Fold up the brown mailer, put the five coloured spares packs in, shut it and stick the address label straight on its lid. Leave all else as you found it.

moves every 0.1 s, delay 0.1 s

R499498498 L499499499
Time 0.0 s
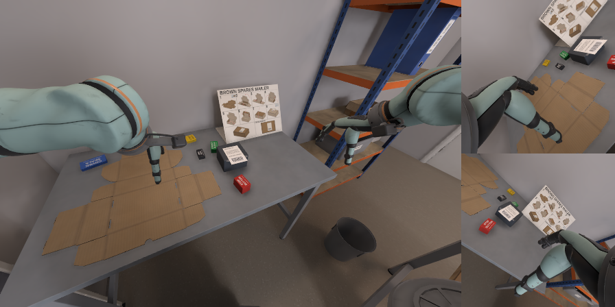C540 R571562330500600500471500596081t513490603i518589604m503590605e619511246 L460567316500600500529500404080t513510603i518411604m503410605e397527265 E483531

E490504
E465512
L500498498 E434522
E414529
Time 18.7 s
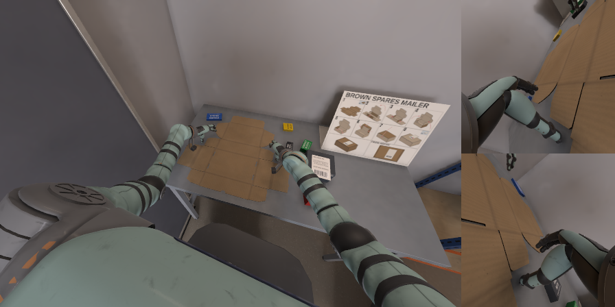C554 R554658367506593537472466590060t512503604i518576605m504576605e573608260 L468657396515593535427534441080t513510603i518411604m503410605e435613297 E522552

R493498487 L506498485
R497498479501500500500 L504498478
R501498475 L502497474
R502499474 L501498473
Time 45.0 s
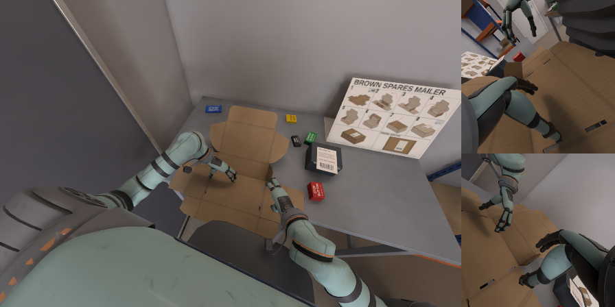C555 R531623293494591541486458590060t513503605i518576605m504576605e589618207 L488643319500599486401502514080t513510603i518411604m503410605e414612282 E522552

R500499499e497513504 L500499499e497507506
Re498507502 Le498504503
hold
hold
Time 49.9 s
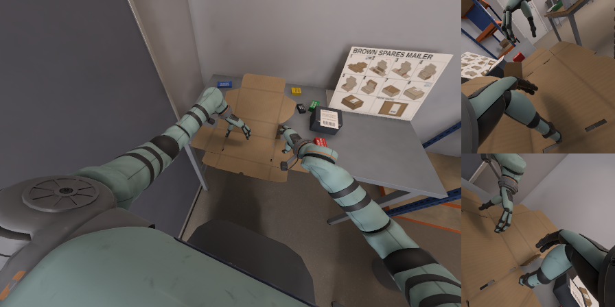C556 R547619344493591542485458589060t513503605i518576605m504576605e596606245 L505638368500599486401502514080t513510603i518411604m503410605e447593317 E522552

R504499509 L504498509 B489500500
R503498508 L503497508 B490500500
R502498508 L502498508 B490500500
R502498507 L502499507 B491500500
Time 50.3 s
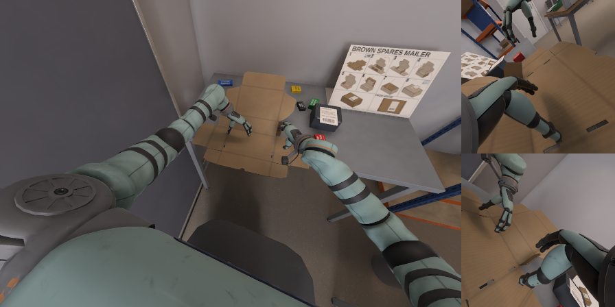C556 R549619348493591542485458589060t513503605i518576605m504576605e595604248 L506638373500599486401502514080t513510603i518411604m503410605e452589320 E522552

R502498506 L502498505 B492499499
R502499505 L503498505 B493499499
R503499504 L503498504 B494500500
R502498504 L501498503 B495500500
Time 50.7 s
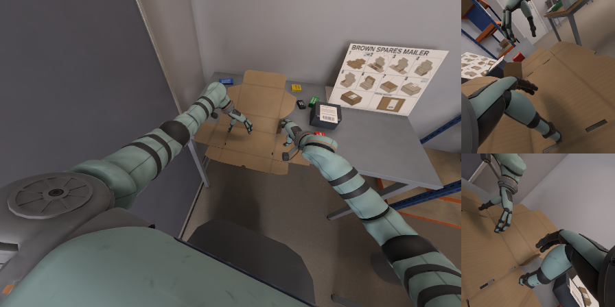C556 R550619351493591542485458589060t513503605i518576605m504576605e595602250 L507639376500599486401502514080t513510603i518411604m503410605e457584322 E522552

R500498503 L500498502 B496500500
R500499502 L500498501 B497500500
R501499501 L500497500 B498500500
R501498500
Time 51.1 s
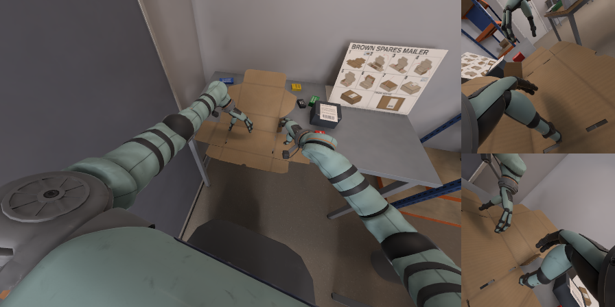C556 R551619353493591542485458589060t513503605i518576605m504576605e595602251 L508639378500599486401502514080t513510603i518411604m503410605e461580324 E522552

L500498498
L500498498
hold
hold
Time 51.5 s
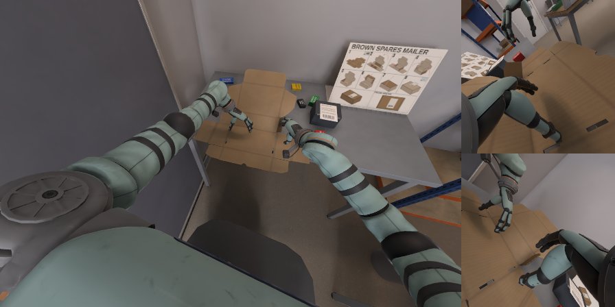C556 R551619353493591542485458589060t513503605i518576605m504576605e595601252 L508639378500599486401502514080t513510603i518411604m503410605e461579324 E522552

hold
L499497497
R500497499 Le498505500
Re502504504 L500497498e494512500
Re503508505 L500497498e492517501
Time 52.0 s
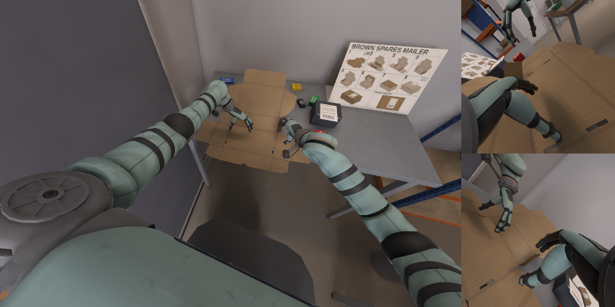C556 R551619353493591542485457589060t513503605i518576605m504576605e595601252 L508638378500599487401502514080t513510603i518411604m503410605e460580324 E522552

Re503510506 Le490520501
Re504512507 Le490522503
R500497499e504514508 Le491523504
Re505515509 Le491523505
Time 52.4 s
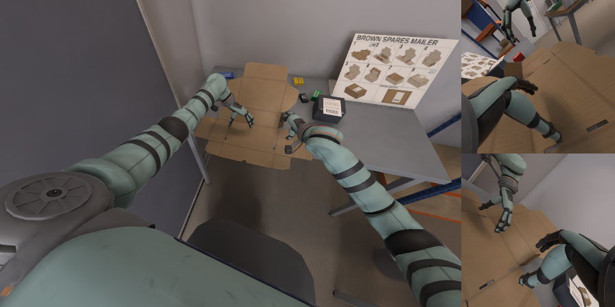C557 R550613351493591542485458589060t513503605i518576605m504576605e596600251 L507632376500599487401502514080t513510603i518411604m503410605e454583322 E522552

Re505516511 Le492523506
Re505517511 Le493523507
Re504516512 Le494521508
Re504516512 Le494519508
